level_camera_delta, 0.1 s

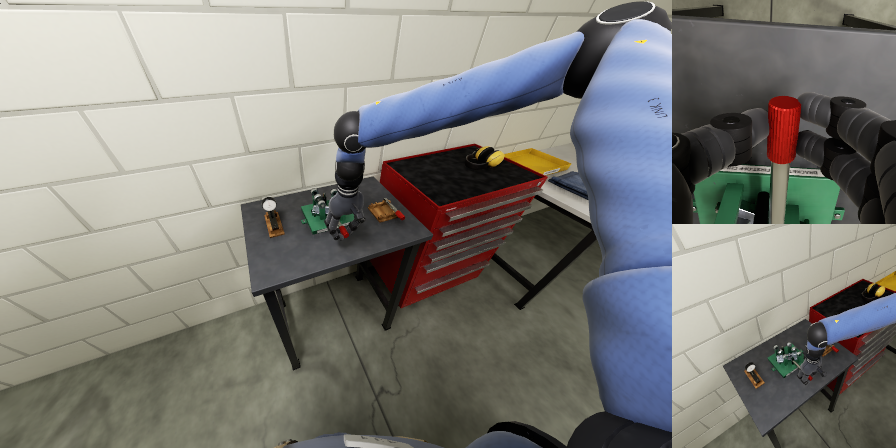R 27 539 568, -3 99 10, -93 1 -37, 15, tips 0 -20 176, 15 17 178, -15 18 178. Camera 1540, 0 66 75, 100 0 0

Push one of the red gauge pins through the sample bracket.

R478499512500500501485t500522490i500482493m500481492
